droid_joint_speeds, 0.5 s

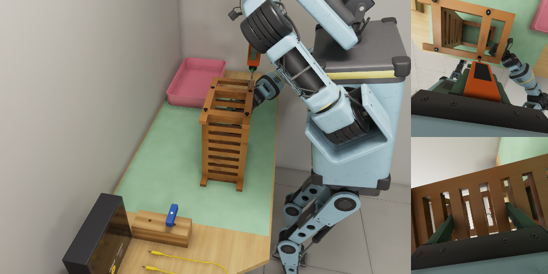R joints 47 48 -73 111 11 14 -54, 398 -31 186, 34 94 0, 0 0 -100, 102. L joints 147 6 -99 93 -45 87 -93, 325 -41 485, 0 2 -100, 9 -100 -2, 42. Torso joints 499. Base. Camera 163 1034 992, 23 -73 -64, -95 -30 0

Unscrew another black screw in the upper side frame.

[0.00, 0.00, 0.00, 0.00, 0.00, 0.00, 0.00, 0.40, 0.00, 0.00, 0.00, 0.00, 0.00, 0.00, 0.00, 0.71, 0.000, 0.000, 0.000, 0.000]
